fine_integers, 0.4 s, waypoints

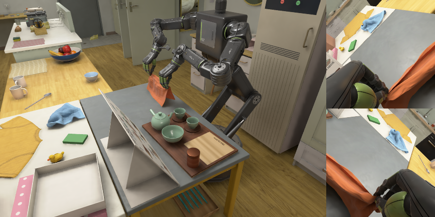R 430 -146 884, 0 1 -100, 97 22 0, 0, tips 18 49 119, 23 58 126, 4 43 124, -13 47 122, -28 49 109. L 420 75 883, -1 1 -100, -99 12 1, 0, tips 16 -45 122, 22 -50 125, 4 -49 127, -12 -47 122, -28 -49 109. Base. Camera 894 1147 1444, -33 -79 -52, -91 41 -3
42986,-14579,88400,-19523,-24497,-100,0,1791,4904,11914,2295,5812,12643,398,4350,12386,-1271,4734,12182,-2774,4914,10926,42016,7513,88348,-20877,23469,200,0,1601,-4463,12235,2186,-4993,12548,401,-4950,12673,-1229,-4653,12150,-2792,-4925,10936,0,0,0

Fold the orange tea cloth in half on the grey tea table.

40419,-14713,90046,-19505,-24475,-52,0,2041,7528,10178,1878,3010,11281,548,3484,11841,-1272,4729,12183,-2768,4910,10927,39384,7358,89954,-20859,23483,257,0,2190,-8023,9841,1800,-2530,11201,579,-3496,11724,-1229,-4652,12152,-2784,-4922,10936,12,18,3
